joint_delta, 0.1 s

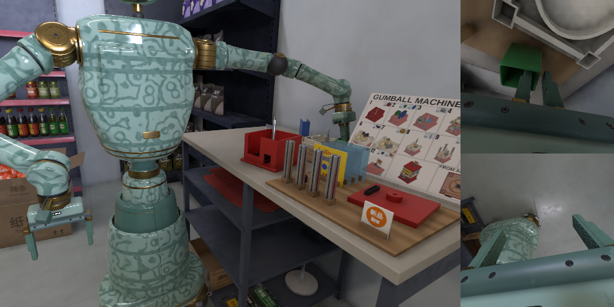R joints 33 54 -64 103 73 -84 73, 359 -293 706, 0 0 -100, 0 -100 0, 110. L joints 89 78 -117 39 144 -65 -18, 384 757 883, 25 5 -97, -21 98 -1, 18. Torso joints 328. Base. Camera 1069 -237 1143, -82 50 -29, 52 86 3

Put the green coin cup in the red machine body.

L501499500499500498500482 B500500500
